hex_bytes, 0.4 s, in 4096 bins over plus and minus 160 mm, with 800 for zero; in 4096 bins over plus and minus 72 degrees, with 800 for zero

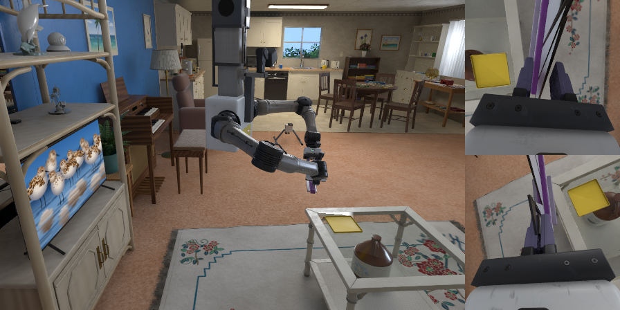R 418 638 1414, 14 58 80, 98 0 -18, 2. L 448 647 1585, -11 76 -64, -98 0 18, 28. Base. Camera 1539, 0 35 94, 100 -1 0

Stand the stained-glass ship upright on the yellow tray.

800800800800800800FF17FE805804800800800FF7800800800
